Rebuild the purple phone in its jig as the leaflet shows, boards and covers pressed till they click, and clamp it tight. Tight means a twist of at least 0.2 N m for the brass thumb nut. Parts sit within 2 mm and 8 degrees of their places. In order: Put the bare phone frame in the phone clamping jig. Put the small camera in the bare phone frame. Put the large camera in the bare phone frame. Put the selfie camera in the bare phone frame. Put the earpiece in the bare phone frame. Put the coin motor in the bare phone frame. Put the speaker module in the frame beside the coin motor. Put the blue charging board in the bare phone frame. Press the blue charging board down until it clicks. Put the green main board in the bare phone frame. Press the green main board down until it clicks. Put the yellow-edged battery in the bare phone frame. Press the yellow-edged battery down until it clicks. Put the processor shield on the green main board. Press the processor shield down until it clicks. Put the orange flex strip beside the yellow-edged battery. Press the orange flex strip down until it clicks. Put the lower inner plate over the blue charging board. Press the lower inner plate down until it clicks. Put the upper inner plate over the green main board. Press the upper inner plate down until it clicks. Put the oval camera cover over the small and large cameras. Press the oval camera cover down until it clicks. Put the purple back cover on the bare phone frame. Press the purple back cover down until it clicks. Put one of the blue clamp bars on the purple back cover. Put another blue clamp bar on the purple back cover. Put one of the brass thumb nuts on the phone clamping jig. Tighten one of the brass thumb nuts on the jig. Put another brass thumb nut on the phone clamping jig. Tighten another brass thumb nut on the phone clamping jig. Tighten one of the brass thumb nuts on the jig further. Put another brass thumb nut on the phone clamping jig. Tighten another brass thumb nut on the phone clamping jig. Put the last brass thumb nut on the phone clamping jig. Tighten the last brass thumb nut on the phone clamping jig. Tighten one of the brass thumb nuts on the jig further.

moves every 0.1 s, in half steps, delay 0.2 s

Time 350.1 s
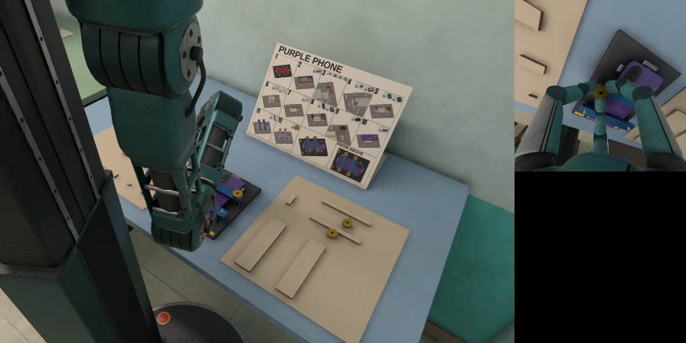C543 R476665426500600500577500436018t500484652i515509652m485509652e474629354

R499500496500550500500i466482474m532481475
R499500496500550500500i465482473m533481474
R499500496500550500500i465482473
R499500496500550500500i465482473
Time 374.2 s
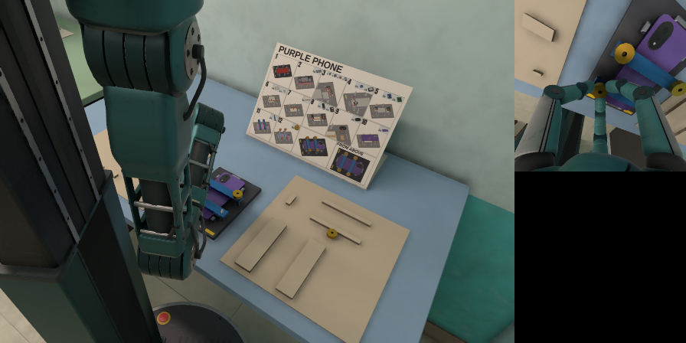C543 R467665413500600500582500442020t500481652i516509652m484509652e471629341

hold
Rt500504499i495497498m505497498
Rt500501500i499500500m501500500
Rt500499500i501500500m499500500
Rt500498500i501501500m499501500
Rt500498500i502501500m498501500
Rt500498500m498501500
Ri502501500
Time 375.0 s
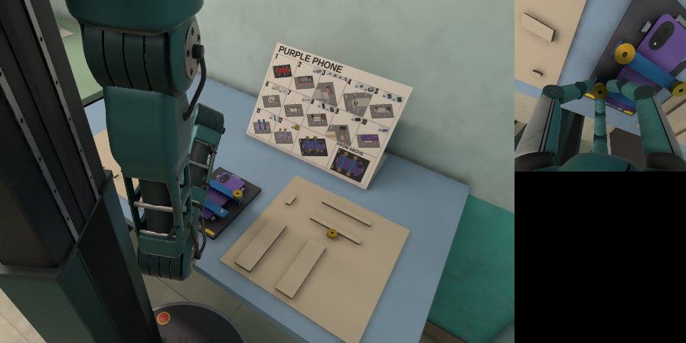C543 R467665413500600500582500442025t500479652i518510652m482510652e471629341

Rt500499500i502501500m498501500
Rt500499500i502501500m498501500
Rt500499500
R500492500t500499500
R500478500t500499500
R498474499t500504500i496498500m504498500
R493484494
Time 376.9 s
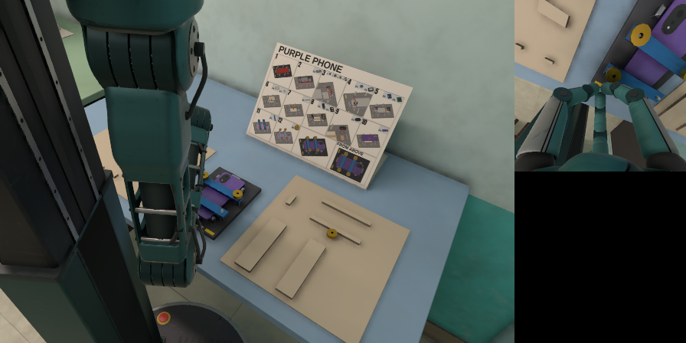C543 R461662408500600500582500442001t500491652i507504653m492505653e472628336

R500508508t500504498i493496496m506497497
R497504512t500505497i493496496m506496496
R498502522500498500500t500505498
R502502538
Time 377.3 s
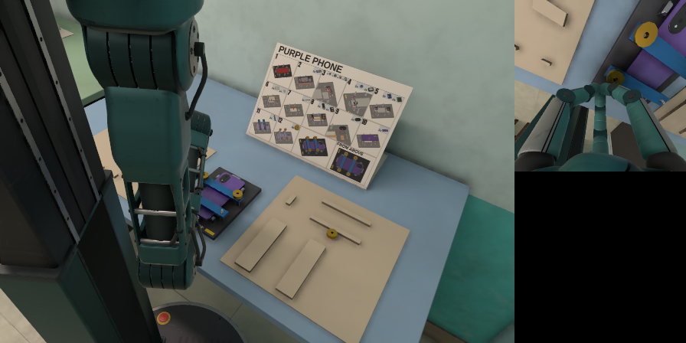C543 R460664408500600500582500442000t500492653i506503653m493504653e472628336

R510502546
R521504543t500505498
R532504534t500504497i495497497
R537500525
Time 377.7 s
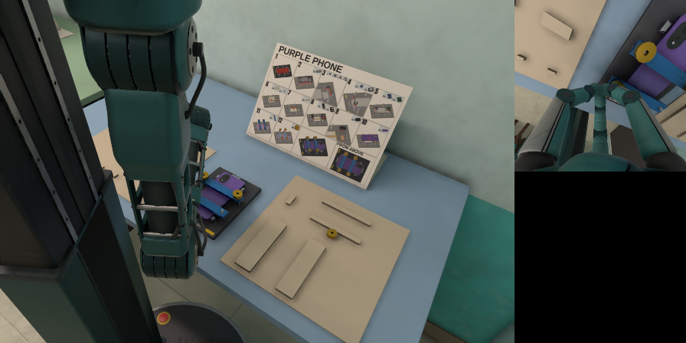C543 R461664415500600500582500443000t500492653i505503653m492504653e472629344

R543500508i495497497
R547504486t500504498m504497498
R542504470m503498498
R528504460t500504498
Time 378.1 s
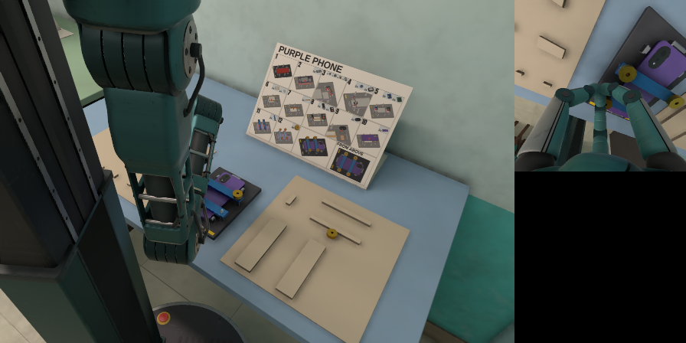C543 R468664420500600501582500443000t500491652i507504654m495503652e472629348

R512504456
R502500455
R487500459
R468500466t500507496i489494493m509495494
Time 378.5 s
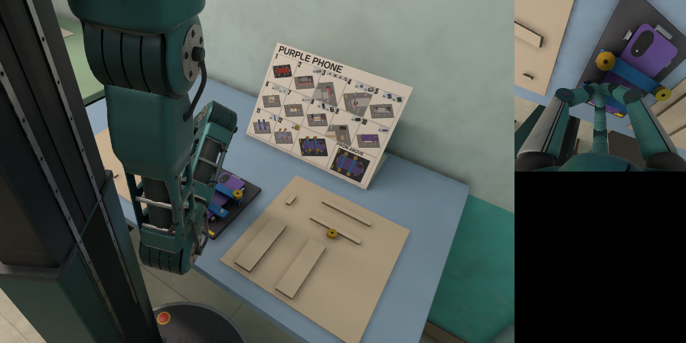C543 R473664412500600501582500443000t500492652i507504653m493504652e470629341

R458502480t500511494i483490488m515491490
R454502495t500511494i483490488m516491489
R456500510t500505497i491495494m508495495
R461500520t500501499i496498497m503499498
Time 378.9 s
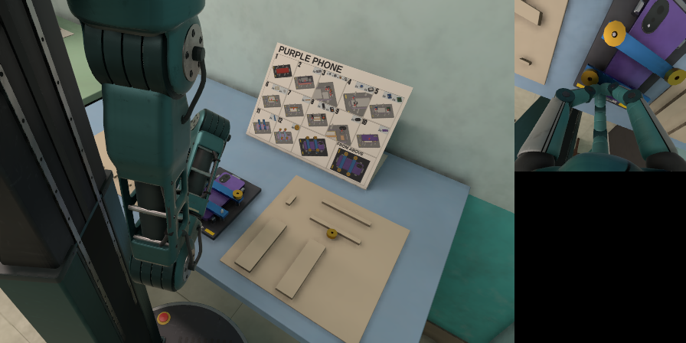C543 R468664406500600500582500443000t500493652i506503653m494504652e470628335

R472500534
R487500546i497498498
R504502551t500502499m503498498
R520504547
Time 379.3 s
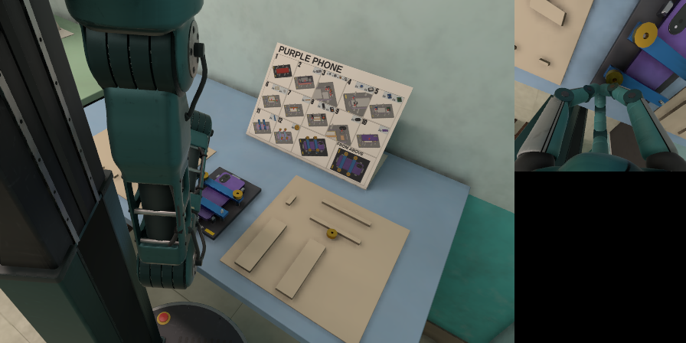C543 R460664410501600500582500443000t500491652i505503652m492504652e472629340

R531504536
R539500523
R543498508
R546502486
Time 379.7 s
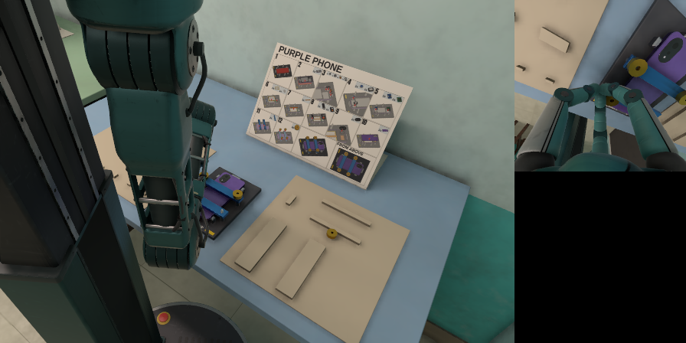C543 R464664420500600500582500443000t500491652i507504652m494504651e472629348

R539504472
R528504460i496498498
R514504456
R502500455
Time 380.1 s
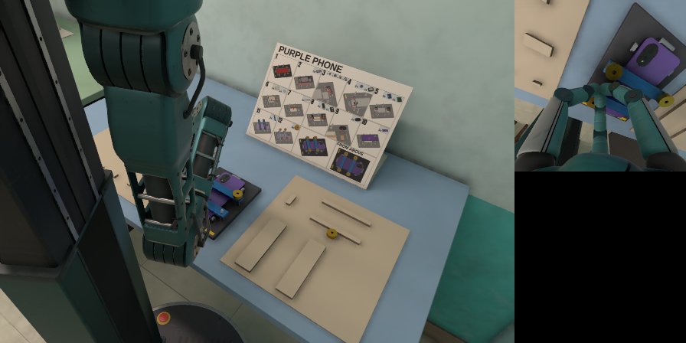C543 R472664417500600500582500443000t500491652i507504653m493504651e472629345

R487500459t500504498i494496496m505497497
R468500466t500508495i488493491m511494493
R458502480t500510494i484491489m514492490
R454502493i485491489
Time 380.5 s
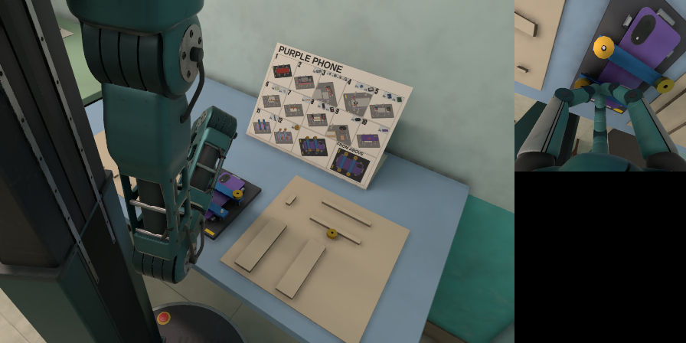C543 R472664408500600500582500443000t500493651i507504652m493504651e469628337

R456500508t500504497i492496495m506496496
R461500520t500495501i504502501m494503502
R472500534t500497501i502501501m497502502
R489500547t500497502m497502502
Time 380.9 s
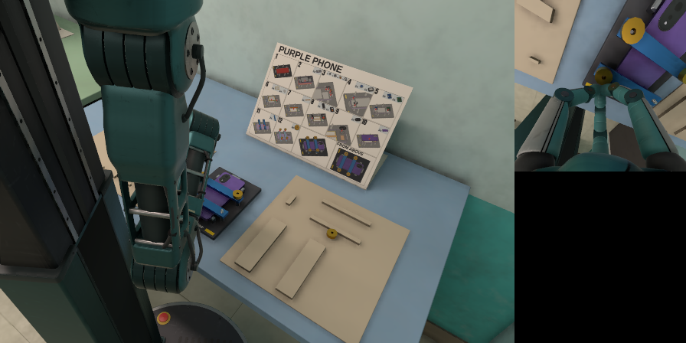C543 R463665407501600500582499443000t500492651i506503651m493504651e472628335

R505502549t500499501i503502502
R519504545m501500500
R520502531t500501500m502499500
R513500514t500502500i504502501m502499500
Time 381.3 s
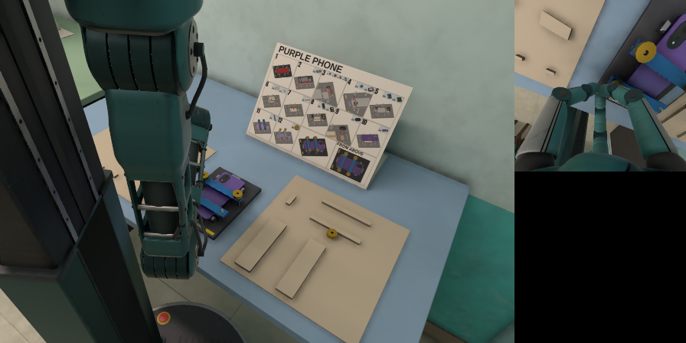C543 R461665415501600500582499443004t500488652i506503651m489506653e472629344

Rt500502500m503498500
Rt500503500i502501500m505497499
Rt500503500m505497499
R513500506t500503500
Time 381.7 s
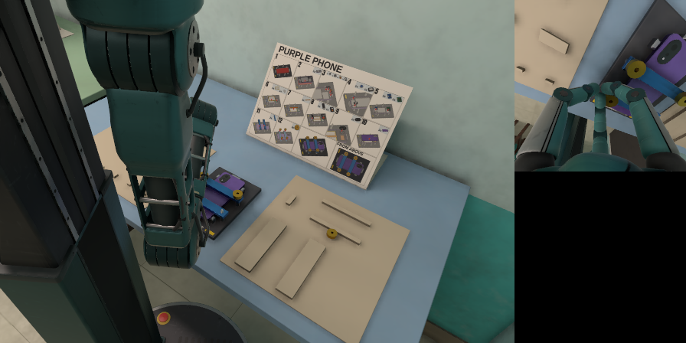C543 R463665418500600500582500443005t500490652i510506653m490506654e472629346

R528500512t500502499i496498498m506497497
R542500508t500507495i489494494m511493492
R545502488t500503498i495497498m504498497
R539504472t500502498
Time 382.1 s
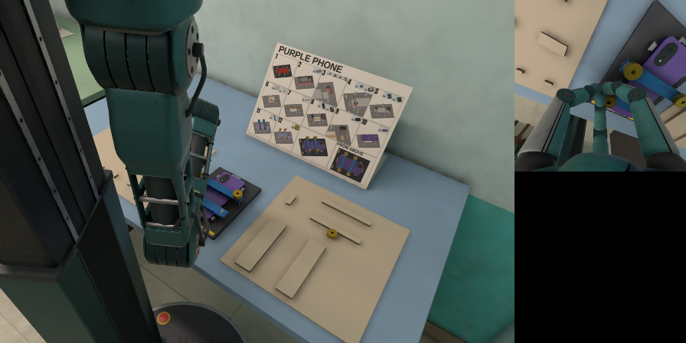C543 R465664420500600500582500443000t500492653i509505652m494503653e472629348

R528504460
R515502454m502499498
R502500455m503498498
R487500459t500499501i500500501m500500501
